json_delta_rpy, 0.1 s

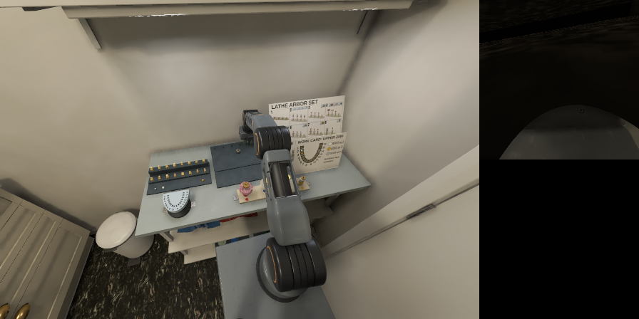R 695 -68 37, 20 0 -98, 0 -100 0, 24. Base. Camera 16 147 664, 65 -16 -75, -24 -97 0

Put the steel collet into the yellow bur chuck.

{"arm": {"grip": 0.02}}
